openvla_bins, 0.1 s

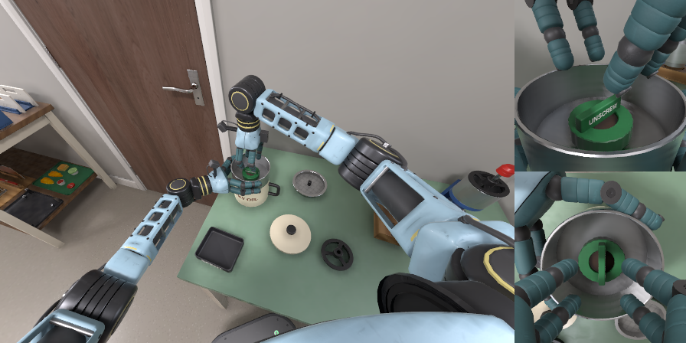R -21 -34 633, 0 65 76, 29 -73 62, 36, tips 19 -26 131, 19 26 131, -19 27 131, -19 -26 132. L -28 1 672, 89 -28 35, 44 68 -59, 112, tips 19 71 127, 19 -70 128, -19 -70 128, -19 71 128. Base. Head -19 49. Camera 635, 0 -65 -76

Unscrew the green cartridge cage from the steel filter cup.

128 128 128 128 128 128 69 128 133 128 128 124 128 128 124 128 128 133 128 128 128 128 128 128 128 253 128 128 128 128 128 128 128 128 128 128 128 128 128 128 128 128 128
